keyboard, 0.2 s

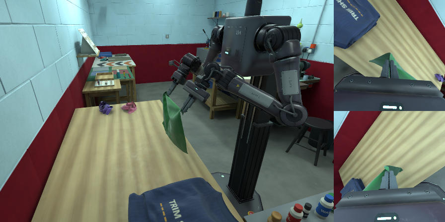R 13 348 996, -55 82 -17, 29 38 88, 1. L 79 348 768, -55 82 -17, -72 -36 59, 2. Base. Camera 1463, 0 42 91, 100 0 0

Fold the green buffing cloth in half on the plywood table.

R> d16 f17 w5 i1 l3 x1 L> d17 f17 w5 i1 l3 x2
